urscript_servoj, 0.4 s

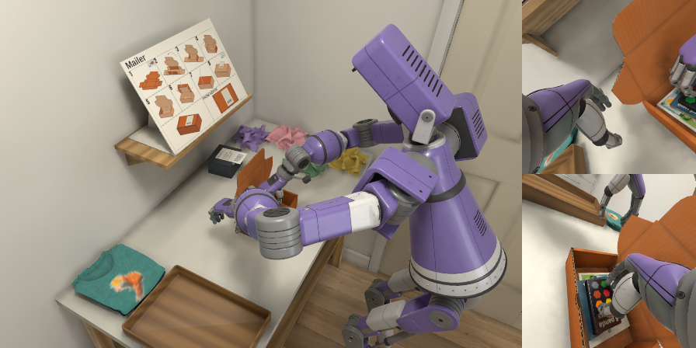R joints 81 19 -78 89 52 -52 11, 498 89 844, 1 2 -100, 53 85 2, 40, tips 15 19 124, 21 74 125, 4 74 125, -13 75 122. L joints -50 115 46 112 38 -37 75, 524 282 910, 8 -1 -100, -99 8 -8, 60, tips 15 -10 125, 21 -84 126, 4 -84 125, -12 -85 122. Torso joints 449. Base. Camera -99 953 1875, 46 -62 -64, -80 -60 1
servoj([1.4142, 0.3279, -1.3645, 1.5529, 0.9097, -0.9085, 0.2004]) # right
rq_move(149) # right
set_thumb([0.015, 0.019, 0.124]) # right
set_index([0.021, 0.074, 0.125]) # right
set_middle([0.004, 0.074, 0.125]) # right
set_ring([-0.013, 0.075, 0.122]) # right
servoj([-0.8651, 2.0095, 0.8053, 1.9612, 0.6623, -0.6433, 1.3015]) # left
rq_move(97) # left
set_thumb([0.015, -0.010, 0.125]) # left
set_index([0.021, -0.084, 0.126]) # left
set_middle([0.004, -0.084, 0.125]) # left
set_ring([-0.012, -0.085, 0.122]) # left
set_torso([0.449])
set_base([0.000, 0.000, 0.0000])

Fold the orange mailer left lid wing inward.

servoj([1.4272, 0.3160, -1.4133, 1.4590, 1.0627, -0.8230, -0.0229]) # right
rq_move(148) # right
set_thumb([0.015, 0.018, 0.124]) # right
servoj([-0.8997, 2.0954, 0.8194, 1.9508, 0.6194, -0.6749, 1.4045]) # left
rq_move(96) # left
set_thumb([0.015, -0.009, 0.125]) # left
set_index([0.021, -0.085, 0.125]) # left
set_middle([0.004, -0.085, 0.125]) # left
set_torso([0.451])
set_base([0.000, 0.000, -0.0003])
